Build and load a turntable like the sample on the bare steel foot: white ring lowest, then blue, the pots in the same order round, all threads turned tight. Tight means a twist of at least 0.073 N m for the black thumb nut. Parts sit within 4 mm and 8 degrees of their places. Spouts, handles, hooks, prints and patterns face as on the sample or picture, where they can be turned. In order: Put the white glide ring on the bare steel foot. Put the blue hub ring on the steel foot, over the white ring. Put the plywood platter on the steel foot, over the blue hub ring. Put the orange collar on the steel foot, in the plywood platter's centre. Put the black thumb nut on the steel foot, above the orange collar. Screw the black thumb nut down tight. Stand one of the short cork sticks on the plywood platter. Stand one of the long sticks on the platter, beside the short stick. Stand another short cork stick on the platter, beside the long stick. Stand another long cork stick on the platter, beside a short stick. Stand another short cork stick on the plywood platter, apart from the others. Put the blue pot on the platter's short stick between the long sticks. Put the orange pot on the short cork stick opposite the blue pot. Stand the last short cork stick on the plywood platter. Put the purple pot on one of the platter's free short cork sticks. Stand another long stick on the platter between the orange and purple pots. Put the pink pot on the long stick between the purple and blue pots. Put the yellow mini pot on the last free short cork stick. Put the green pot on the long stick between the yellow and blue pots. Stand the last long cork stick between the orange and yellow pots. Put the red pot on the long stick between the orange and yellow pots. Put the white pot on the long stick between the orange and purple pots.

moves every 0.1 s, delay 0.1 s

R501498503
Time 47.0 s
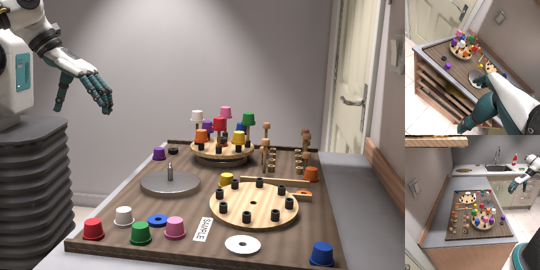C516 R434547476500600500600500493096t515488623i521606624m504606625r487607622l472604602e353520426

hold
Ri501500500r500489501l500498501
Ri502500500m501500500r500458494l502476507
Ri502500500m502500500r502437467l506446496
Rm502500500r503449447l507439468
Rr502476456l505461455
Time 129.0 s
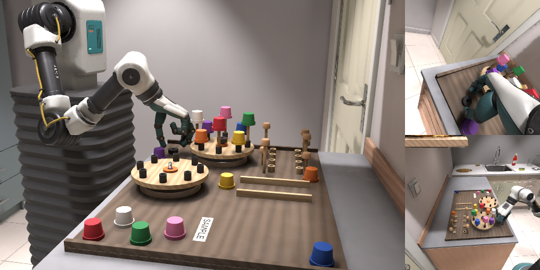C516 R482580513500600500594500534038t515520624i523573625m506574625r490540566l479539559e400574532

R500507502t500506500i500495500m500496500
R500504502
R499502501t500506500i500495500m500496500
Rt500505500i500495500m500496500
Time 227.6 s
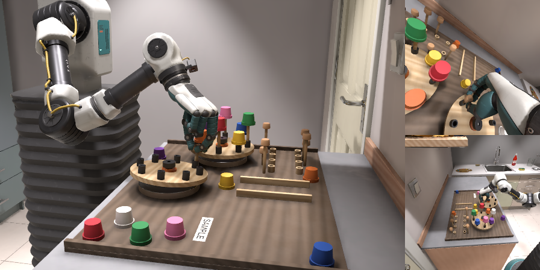C516 R499566463492599494585504447009t514533624i524560626m505553624r490543556l478542551e417560494

R499512501
R499513500t503520493i498488496m500494497
R498515500
hold
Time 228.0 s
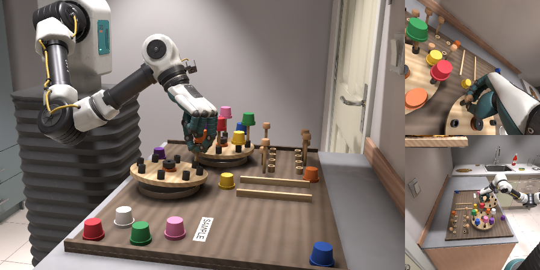C516 R499567464493600493585503447008t514533624i524560626m505552623r490543556l478542551e416560494

hold
hold
R499515500t503521492i497486495m500493496
R498517500
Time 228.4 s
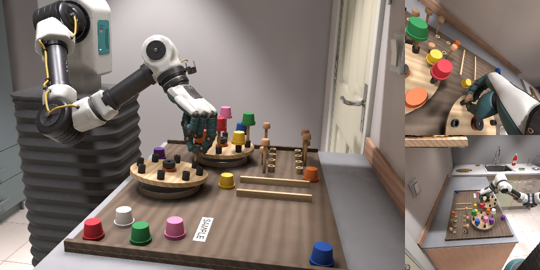C516 R499567464493600493585503447008t514533623i524560626m505552623r490543556l478542551e416560494

R498518500
R498518500
R498518500
hold
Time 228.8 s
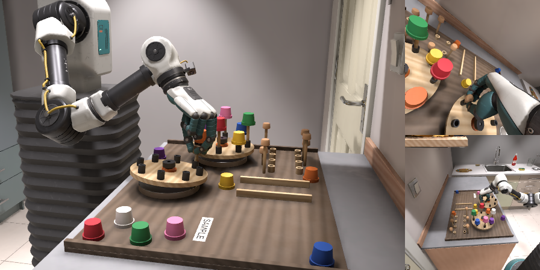C516 R499568463493600493585502447008t513533623i524560626m506552623r490543556l478542551e415561494

hold
Rt504523492m500492497
R497517500
hold
R497517500
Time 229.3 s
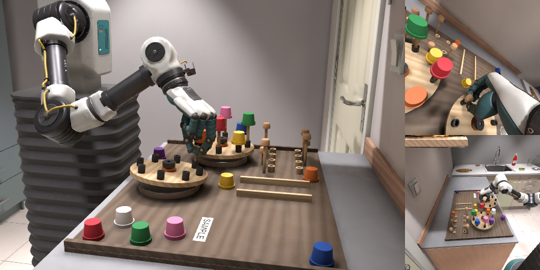C516 R499568463493600493585502447008t514533623i524560626m507552623r490543556l478542551e414560494

R497516500
R497516500
R497515500
hold
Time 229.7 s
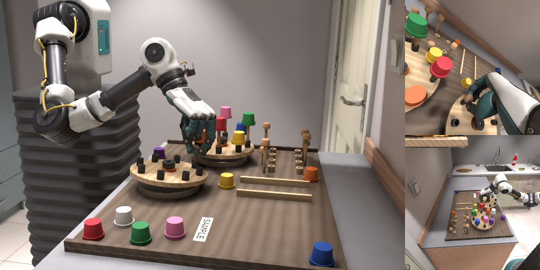C516 R499568463493600493585502447008t514533623i524560626m507552623r490543556l478542551e414560493

hold
R498516500
R498518500
hold
R497519501
hold
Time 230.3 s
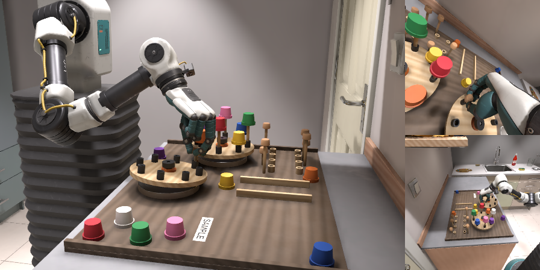C516 R498568463494600493585502447008t514533623i524560626m507552623r490543556l478542551e413560493

R498519500
hold
hold
R498515501
R498510501
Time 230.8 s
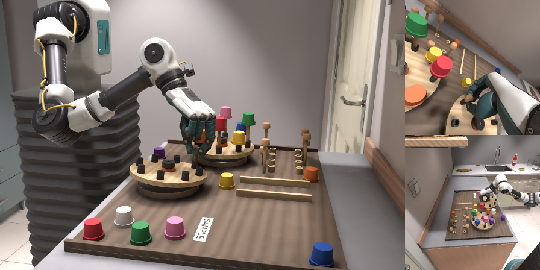C516 R498568463493600493585502447008t514533623i524560626m507552623r490543556l478542551e414560493

R499506501
R499502501t502517494i498489496m499494497
R498499501502500499500t501506499i499496499m500498499
R497497500503500496500t500499500i500501500m500501500
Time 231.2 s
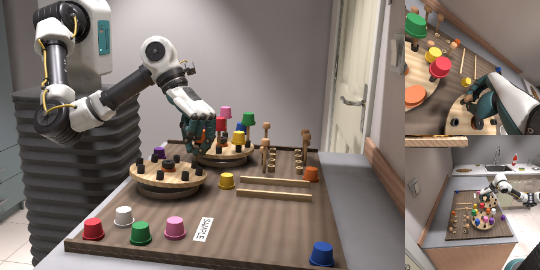C516 R498568463493600495585503447009t515533623i524561626m506552624r490543556l478542551e413559492

R495495499503500494500t500497500i500503500m500503500
R495494500503500494500t499495500i500505500m500505500
R497495501503500497500t500489500i500509499m500517500r500500503l500498503
R500496502t500492501i499508500m500516501r500499504l501497505
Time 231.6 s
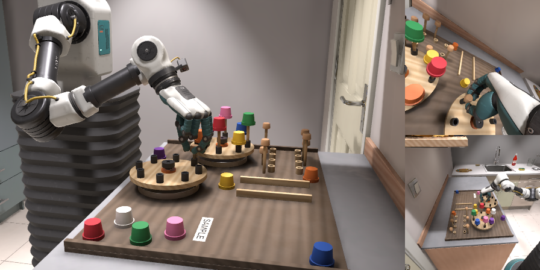C516 R497566462500600500585500447021t514527624i524566626m507560624r490543556l478542551e404553485

R501497502t501497501i499504500m500511501r500498507l500499503
Rm500503501r500499504l501499505
Ri500499500r500501504
Rr500500502l501499504
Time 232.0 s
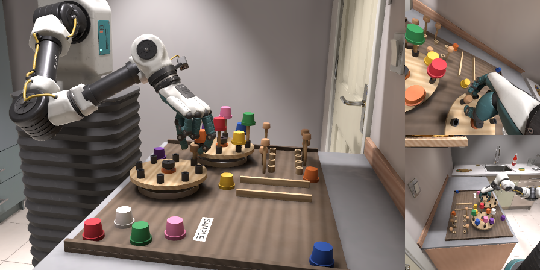C516 R497566463500600500585500447032t515524625i523570626m507570625r490541563l479539557e404553485

Rr500500502l500500502
hold
R500497501r500499501
R501493502t500499500r500499501
R504487503
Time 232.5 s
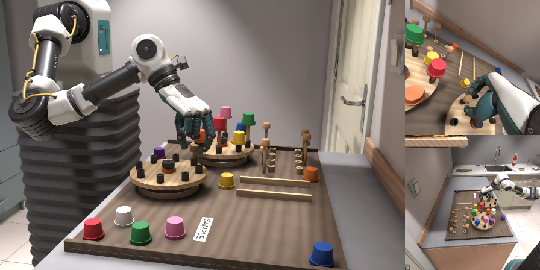C516 R497565463500600500585500447031t515524625i523570626m507570625r490541565l479539559e405553485

R511479507
R519474511
R529473516
R536475520
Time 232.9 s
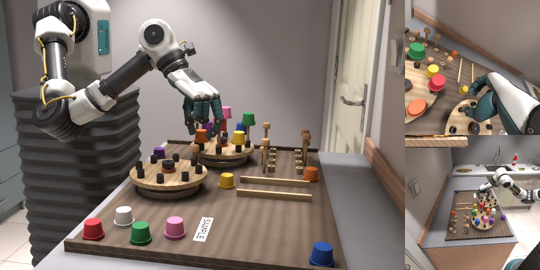C516 R505555466500600500585500447032t515523625i523570626m507570625r490540566l479539559e424557493

R540479523499500500500
R542483524
R542489524
R542494524
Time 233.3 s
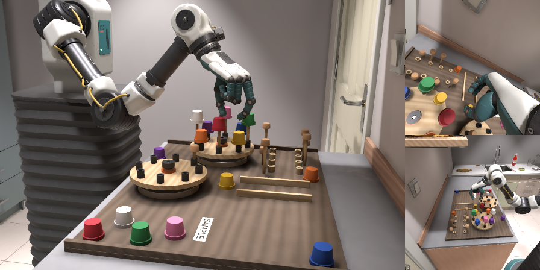C516 R524548476500600500585500447032t515523625i523570626m507570625r490540566l479539559e450554512

R543500524
R543503524
R543504524
R543503525
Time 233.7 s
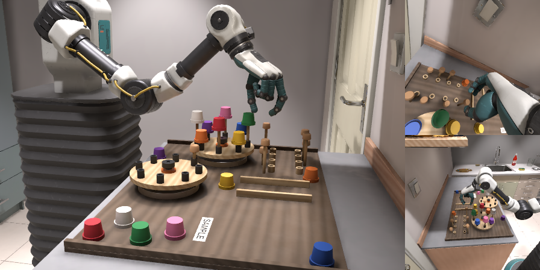C516 R543550486499600500585500448032t515523625i523570626m507570625r490540566l479539559e464546526

R543504524
R543505524
R537508521
R530511517
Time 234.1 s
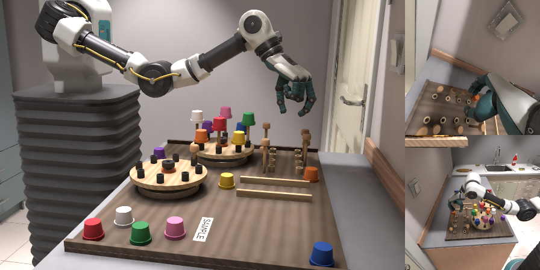C516 R562553496499600500585501448032t515523625i523570626m507570625r490540566l479539559e473535535

R519511510
R509509506
R503504503
R500500501
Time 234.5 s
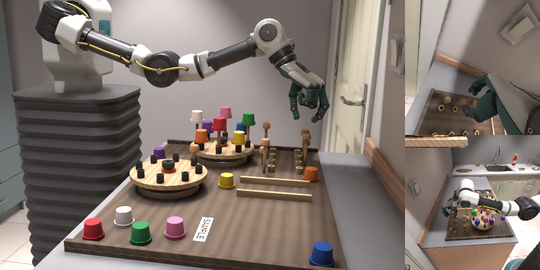C516 R568557499500600500585500448032t515523625i523570626m507570625r490540566l479539559e475531537

hold
hold
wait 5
R498498501
hold
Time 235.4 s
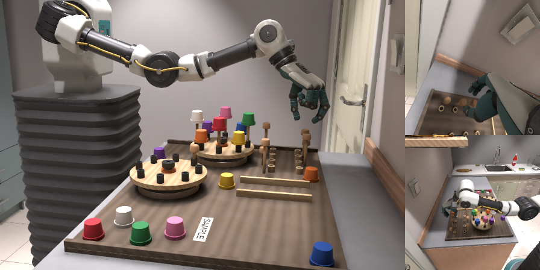C516 R568557499500600500585500447032t515523625i523570626m507570625r490540566l479539559e474531537

hold
hold
R499504502
R499511502500501500500
R498514502
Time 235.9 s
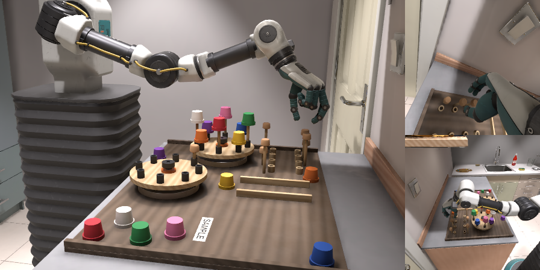C516 R568559499500600500585500447032t515523625i523570626m507570625r490540566l479539559e474532537

R498513502
R499510502
R499507501t500506500i500494500m500495500
R499504501
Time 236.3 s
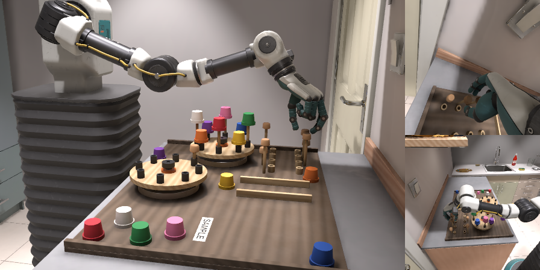C516 R568564499500600500585500447032t515523625i523570626m507570625r490540566l479539559e473535537

Ri500494500m500495500
R499499501t500505500i500494500m500495500
Rt500504500i500494500m500495500
Rt500504500i500494500m500495500
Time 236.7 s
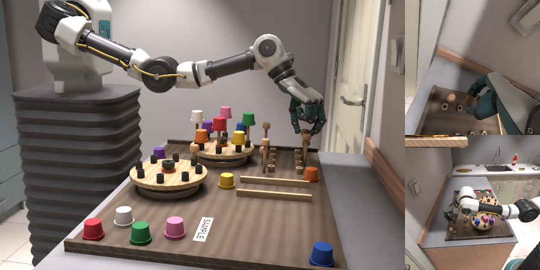C516 R568566499500600500585500447018t515530625i524562626m507563625r490540566l479539559e473535537

Rt500500499i500498500m500495500
Ri500499499m500495500
Rt500502500i500497499m500499500
Rt501508499i499495499m500499499
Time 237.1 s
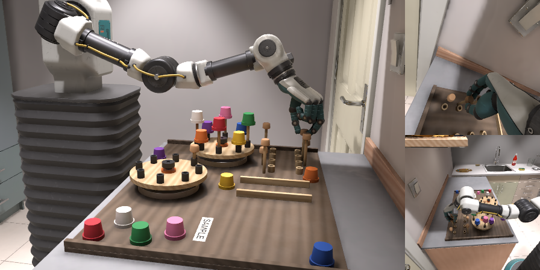C516 R568566499500600500585500447015t515529624i524560626m507558626r490540566l479539559e473535537

Rt501512497i499494498m499498498r500500497l500500497
Rt501511497i499494498l501500497
Rm500496498r500500497
R499497501r500500497l501501498
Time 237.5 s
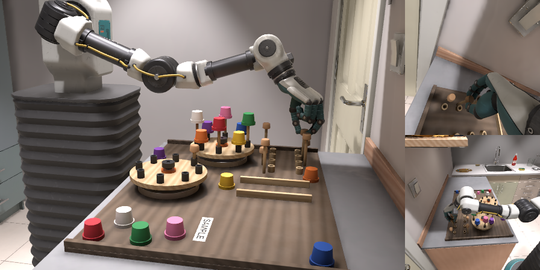C516 R568566499500600500585500447012t514532624i524559626m506559625r490540563l479539557e473535537

R498491501l500500498
R497483499
R494471497r500500497l500500498
R491462495
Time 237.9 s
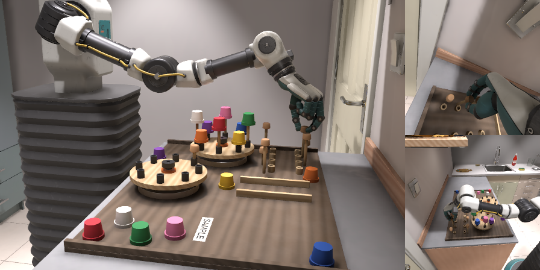C516 R567561498500600500585500447012t514532624i524559626m507559625r490540560l479540555e473534537

R486456492
R480456488i499493498r500501498l500501498
R474464483
R468473478t502511497i498493498m499495498
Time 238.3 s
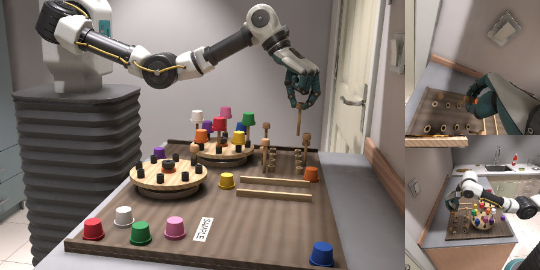C516 R560544493500600500585499447012t514532624i525559626m507559625r491541558l479540552e473532532

R462484475t503512497i498493498r499501499l500501499
R458491472t503513497i498492498m499494498
R457495470r499501499
R457497470i498492497r500502499
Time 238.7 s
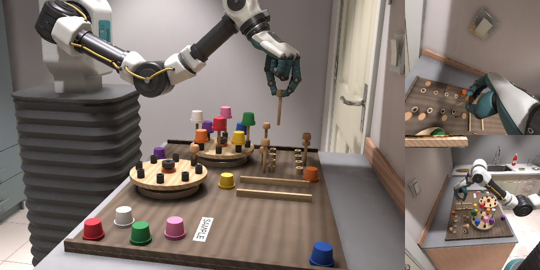C516 R543538481500600500585499447012t515532625i524559626m506558625r490542556l478542551e466540521

R457500470t502513496
R457503471
R457505471t502511497i499493498m500496498
R458506471
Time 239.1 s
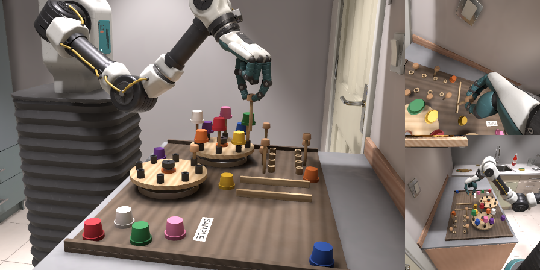C516 R525539468500600499585499447012t515532625i524559626m506558625r490543556l478542551e451547504

R457506470
R458507471
R463509475
R470511480
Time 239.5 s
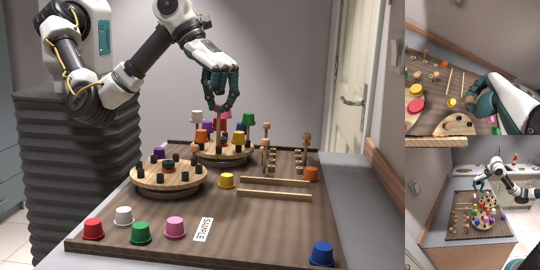C516 R506543454500600499585500447012t515532625i524559626m506558625r490543556l478542551e424546484

R480509488
R489507494
R496503498
hold
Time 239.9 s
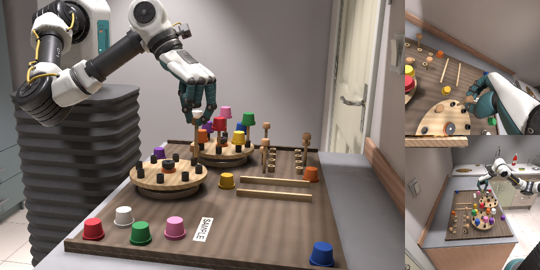C516 R498548449500600500585500447012t515532625i524559626m506558625r490543556l478542551e411541478

R500499501
hold
hold
hold
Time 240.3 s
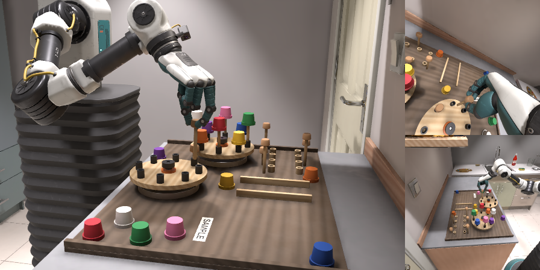C516 R498548449500600500585500447012t515532625i524559626m506558625r490543556l478542551e410541477

hold
R502500504500500499500
R503502506500500498500t501512497i498492497
R503503506
R502502504500500499500
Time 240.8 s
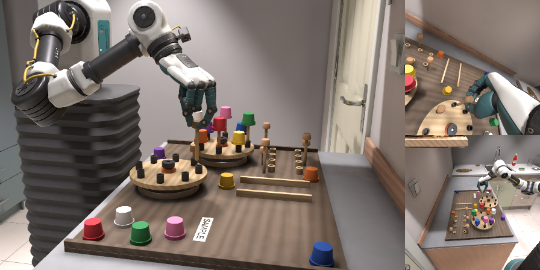C516 R499549450502600500585498447012t514531625i524558626m506558625r490543556l478542551e410543478

R502502503
R501501502
R500501502
R500501502
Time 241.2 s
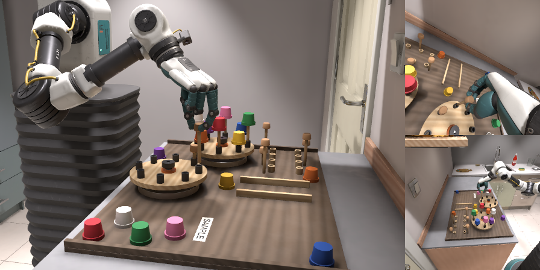C516 R500551451502600500585498447012t514531625i524558626m506558625r490543556l478542551e410544479

R499502501
R499502501t503512496
R500502501
R500502501
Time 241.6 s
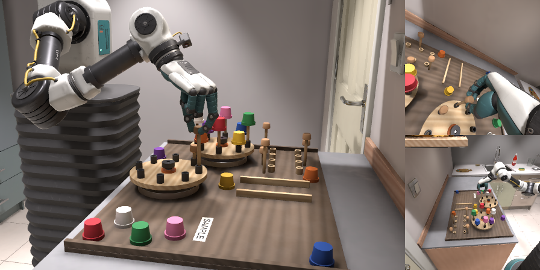C516 R500552451502600500585498447012t514531624i524558626m506558625r490543556l478542551e410544479

R500501502
R500500502
Rt502511498i498493498m500497499
hold
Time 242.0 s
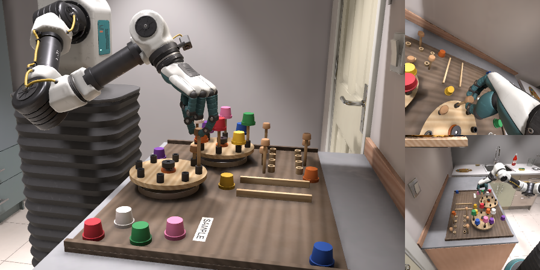C516 R500553451502600500585498447012t514531624i524558626m506558625r490543556l478542551e410545479

hold
hold
hold
hold
hold
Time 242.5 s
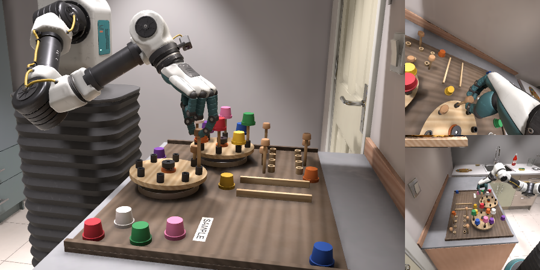C516 R500553451502600500585498447012t514532625i523559626m506558625r490543556l478542551e410545479

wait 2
R500499502t503514496i499491497m500495498
R501500502499500500500t503515495m500494497
R503501500499500503500
R505502499500500506500
R507504500501500507500
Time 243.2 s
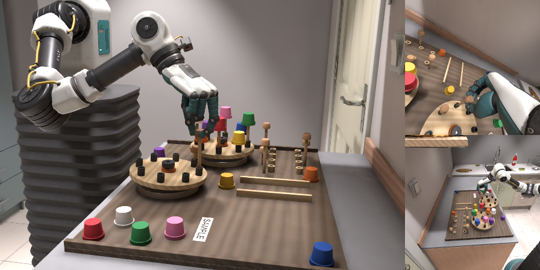C516 R501554451499600499585500447012t515532625i524558626m506558625r490543556l478542551e416548483

R507505501501500506500
R503506502501500504500t503516495i497490496
R499507501t503518495i497489496m500493497
R498508501t503518494i497488496
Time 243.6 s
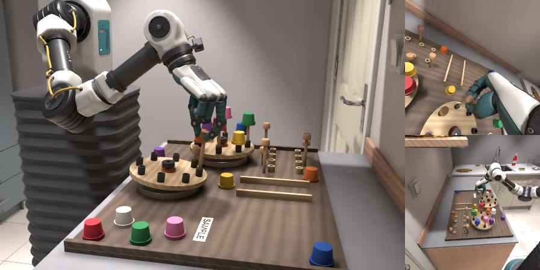C516 R503555451492600501584507447011t515532624i524559626m506558625r490543556l478542551e423549486

R498508501i498488496
R499508501
Rm499493497
hold
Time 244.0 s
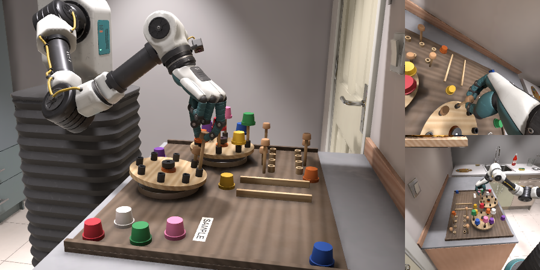C516 R503555451493600501584506447011t515532624i524558626m507558625r490543556l478542551e423549486

hold
R497510501t504524491i497485494m499490495
R497512501t504526490i497484493m499489495
R496514501t503526490i497485494
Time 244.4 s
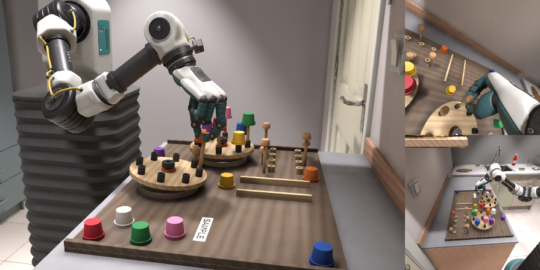C516 R503556451493600500584506447011t515533624i524558626m506558624r490543556l478542551e422550486

R496517501
R497519500
R497520500
R497521501
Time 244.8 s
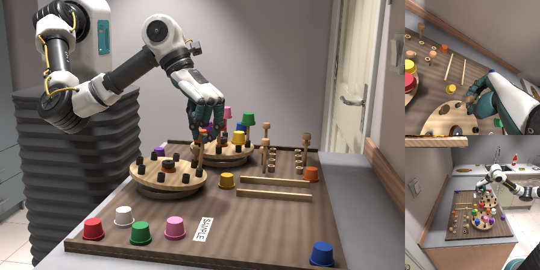C516 R502557451494600500584505447010t513533624i524558626m505558624r490543556l478542551e420550486

R498520501
hold
hold
R498515502
